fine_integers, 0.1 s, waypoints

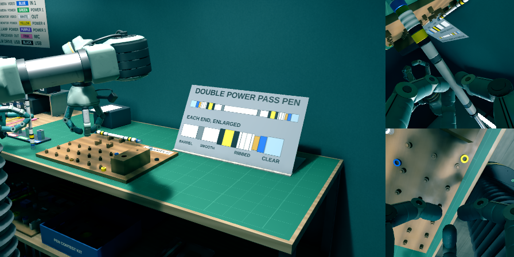R 436 -166 114, 1 1 -100, -99 13 0, 21, tips 0 -19 132, 16 9 132, -16 9 132. L 456 143 117, 53 -85 1, 85 53 0, 5, tips 0 16 147, 5 -6 143, -6 -6 143. Base. Camera -281 -974 446, 82 50 -29, 52 -85 0
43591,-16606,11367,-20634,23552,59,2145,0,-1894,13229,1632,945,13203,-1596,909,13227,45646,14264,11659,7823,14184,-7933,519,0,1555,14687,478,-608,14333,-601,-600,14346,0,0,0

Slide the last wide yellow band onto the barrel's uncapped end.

43016,-22425,5807,-23500,20695,13,2146,0,-1822,13222,1547,896,13191,-1609,910,13221,45648,14369,11353,7801,14267,-7948,0,0,-433,13592,-948,540,13246,911,530,13230,-7,-11,-2
